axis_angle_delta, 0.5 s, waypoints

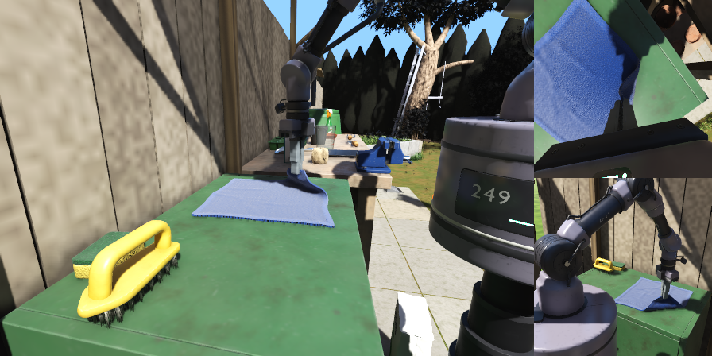R 248 -453 67, 0 0 -100, -96 -28 0, 4. Camera 727 156 251, -51 -82 -26, -85 53 -1

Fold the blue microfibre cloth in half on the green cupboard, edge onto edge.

position: 7.8 2.0 2.3; rotation: 0.01 -0.01 1.00 21.0; gripper: 0.0
